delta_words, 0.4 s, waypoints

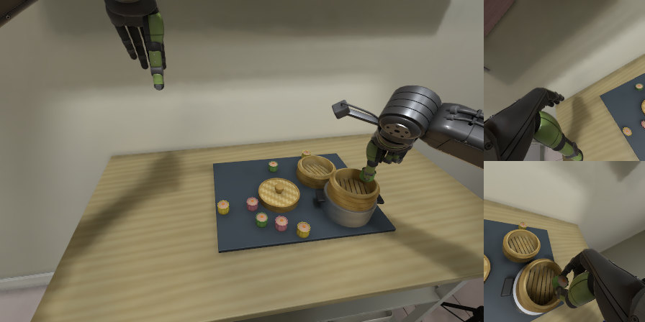R 303 357 430, 0 100 -1, 55 0 84, 11, tips 15 29 124, 15 65 125, 7 45 62, -10 42 56, -22 41 51. L -151 129 436, 0 100 0, 26 0 -96, 96, tips 15 12 123, 21 -106 124, 4 -106 125, -13 -107 122, -28 -104 102. Base. Camera 517, 0 61 80, 100 0 0

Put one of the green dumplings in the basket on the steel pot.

R right 1 down 25 near 2 tipaway 0 close 11t500510498i501490497m500499501r500500500l501499501 L near 1 B500500500
